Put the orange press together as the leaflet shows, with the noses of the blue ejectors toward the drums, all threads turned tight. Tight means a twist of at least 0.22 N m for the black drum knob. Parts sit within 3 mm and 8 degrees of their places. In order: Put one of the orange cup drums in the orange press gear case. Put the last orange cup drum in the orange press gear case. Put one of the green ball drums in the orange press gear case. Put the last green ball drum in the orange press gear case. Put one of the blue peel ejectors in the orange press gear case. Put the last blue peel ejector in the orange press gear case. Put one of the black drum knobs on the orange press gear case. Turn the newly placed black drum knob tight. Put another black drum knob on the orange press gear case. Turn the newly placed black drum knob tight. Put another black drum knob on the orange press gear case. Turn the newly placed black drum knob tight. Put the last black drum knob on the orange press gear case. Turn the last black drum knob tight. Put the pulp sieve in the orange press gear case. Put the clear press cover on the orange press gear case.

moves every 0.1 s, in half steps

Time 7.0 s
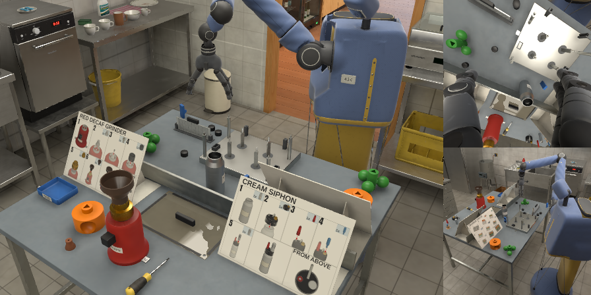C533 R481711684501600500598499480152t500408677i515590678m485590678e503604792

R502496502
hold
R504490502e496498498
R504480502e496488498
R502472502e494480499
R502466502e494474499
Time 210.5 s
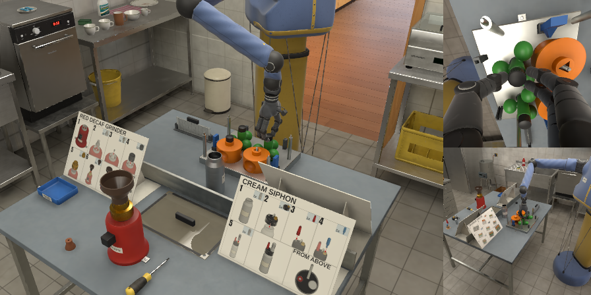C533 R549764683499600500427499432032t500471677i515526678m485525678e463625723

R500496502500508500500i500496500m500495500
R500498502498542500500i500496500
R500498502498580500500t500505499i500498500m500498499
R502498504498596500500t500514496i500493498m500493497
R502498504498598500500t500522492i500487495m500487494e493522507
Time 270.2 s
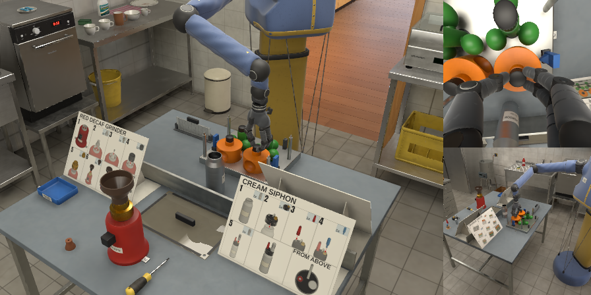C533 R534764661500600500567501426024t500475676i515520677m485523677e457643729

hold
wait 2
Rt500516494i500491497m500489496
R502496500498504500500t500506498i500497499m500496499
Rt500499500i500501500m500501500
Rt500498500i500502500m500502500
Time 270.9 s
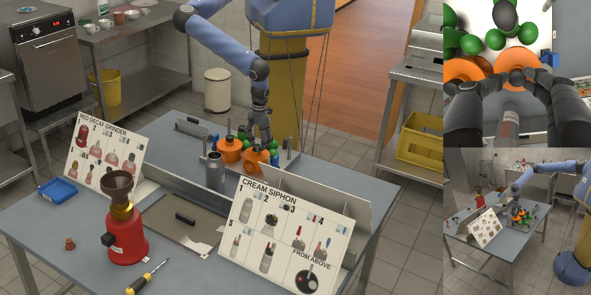C533 R534763661500600500566500425027t500472676i515521677m485524677e457643729

R500494500t500497500i500504500m500503500
R500490502t500497500i500504500m500504500
R502474502t500495500i500510501m500506501e501476494
R501456506500498500500i500508501e499458492
R490442517500486500500t500498500e482448504
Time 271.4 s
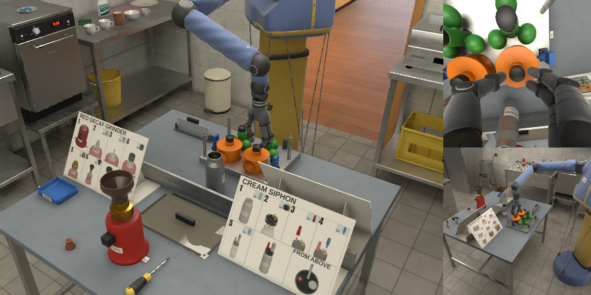C533 R534757661500600500568500426041t500467677i515530678m485530678e456637729

R472442536500472500500m500502500e468442516
R451448560502462500500e446448537
R433456579502452500500e427462559
R422464590502448500500e418476574
R419468592502446500500e417478583
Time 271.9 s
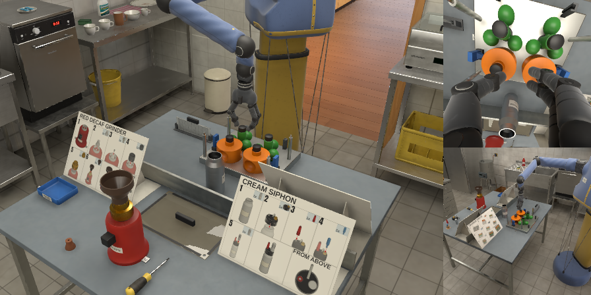C533 R517745679500600499591500460042t500467677i515531678m485531678e439625742

R419476594502446500500
R421482594502446500500
R421488596502446502500
R419496596502446502500
R419504594502448500500e438494606
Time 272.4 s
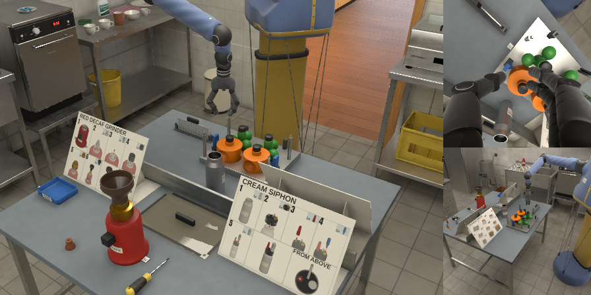C533 R494743704500600499600500510042t500467677i515531678m485531678e418622769

R419512594502448500500
R420520592502446500500
R422528590502446500500
R422532590502446500500
R424536590500448500500
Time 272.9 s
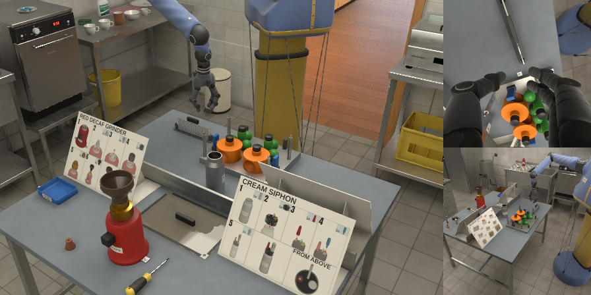C533 R472750728500600500582500557042t500467677i515531678m485531678e405622799

R430540585500450500500
R437540576500454500500
R449540561500460500500
R463538545500468500500
R481532524500480500500
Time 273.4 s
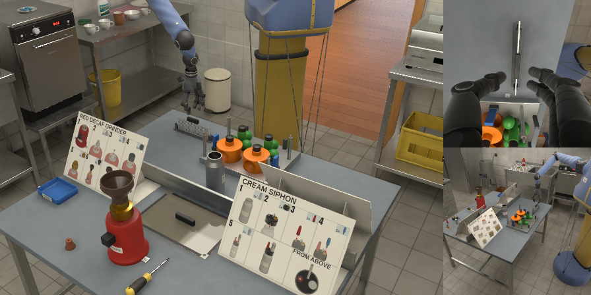C533 R458762745500600500556499583042t500467677i515531678m485531678e401620818

R491526511498490500500
R498512504
R500502504
hold
hold
R504512500500502502500t500505500i500495500m500495500
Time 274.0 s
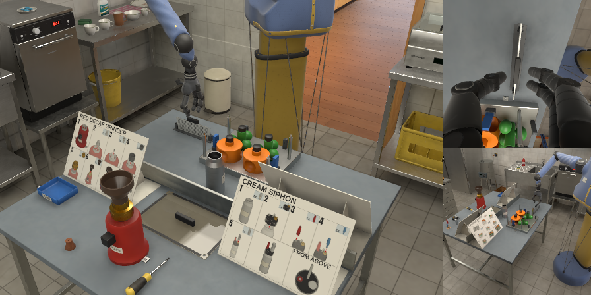C533 R457765745500600499554500584042t500467677i515531678m485531678e401620819

R506528497502504502500
R506538497502506500500t500505500i500495500m500495500
R504538500t500505500i500495500m500495500
R500530502t500505500i500495500m500495500
R502520504t500505500i500495500m500495500
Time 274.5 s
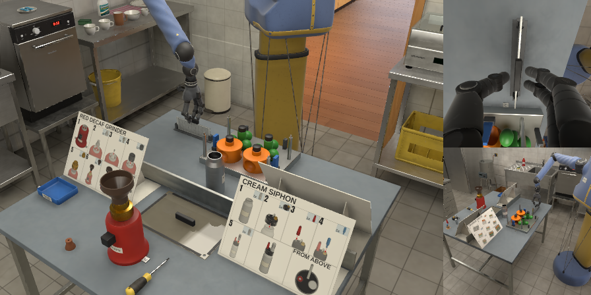C533 R458775744500600501557499582027t500474676i515524678m485524678e402622811

R502508504t500505500i500495500m500495500
Rt500505500i500495500m500495500
Rt500505500i500495500m500495500
Rt500505500i500495500m500495500
Rt500505500i500495500m500495500
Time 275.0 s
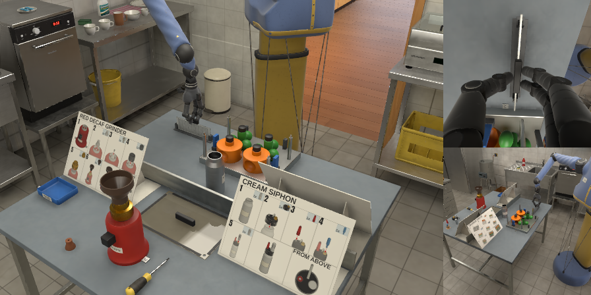C533 R458776744500600500556499583014t500481676i515518678m485518678e402623810

Rt500502500i500495500m500495500
Rt500504499i500497499m500497499
Rt500512494i500491496m500491496
Rt500521490i500485493m500486493
Rt500522489i500484493m500484493
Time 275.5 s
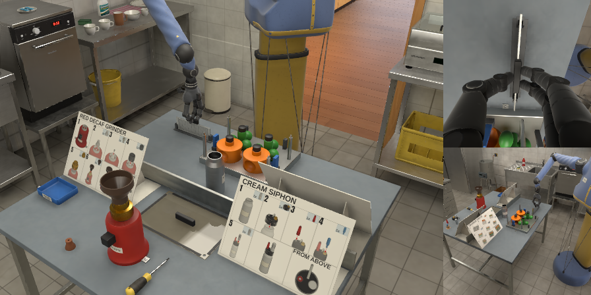C533 R458776744500600500556499583008t500484676i515515678m485515678e402623810

Ri500483493m500484493
hold
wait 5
R500478502
R502460502
R502450502
